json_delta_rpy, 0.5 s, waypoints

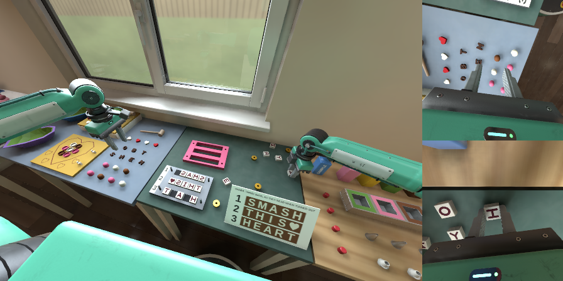R 593 -270 18, 0 0 -100, -100 -10 0, 27. L 446 468 191, 1 0 -100, -100 8 -1, 40. Base. Camera 135 19 585, 71 16 -69, 22 -97 0

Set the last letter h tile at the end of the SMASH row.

{"right": {"position": {"x": -2.4, "y": 10.2, "z": 28.7}, "rotation": {"roll": 0.0, "pitch": 0.0, "yaw": -0.5}, "grip": 0.15}, "left": {"position": {"x": 0.3, "y": 0.0, "z": -0.1}}, "base": {"forward": -0.1, "left": -0.1, "turn_left": 0.0}}
